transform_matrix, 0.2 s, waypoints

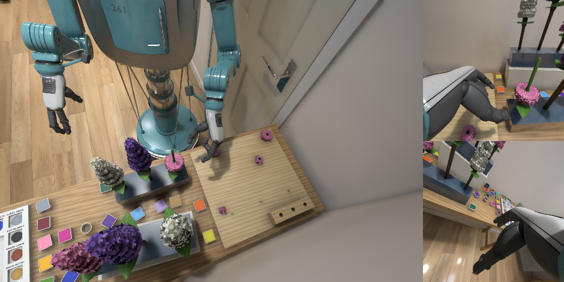R 416 -162 172, 0 0 -100, 100 0 0, 96, tips 15 -12 123, 21 106 124, 4 106 125. L 488 244 162, 42 -49 -77, -75 -66 1, 41, tips 15 -8 125, 15 -85 125, 6 -43 74. Base. Camera 751 249 761, -45 6 -89, -7 99 10
right matrix: 0.000 1.000 0.000 0.416 1.000 0.000 0.000 -0.162 0.000 0.000 -1.000 0.172; gripper: 0.096; thumb: 0.015 -0.012 0.123; index: 0.021 0.106 0.124; middle: 0.004 0.106 0.125
left matrix: 0.508 -0.754 0.416 0.488 -0.577 -0.657 -0.485 0.244 0.639 0.006 -0.769 0.162; gripper: 0.041; thumb: 0.015 -0.008 0.125; index: 0.015 -0.085 0.125; middle: 0.006 -0.043 0.074
base: 0.000 0.000 0.000

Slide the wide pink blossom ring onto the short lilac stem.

left matrix: 0.603 -0.635 0.483 0.462 -0.489 -0.773 -0.405 0.280 0.630 0.008 -0.776 0.151; gripper: 0.038; thumb: 0.015 -0.010 0.125; index: 0.015 -0.082 0.125
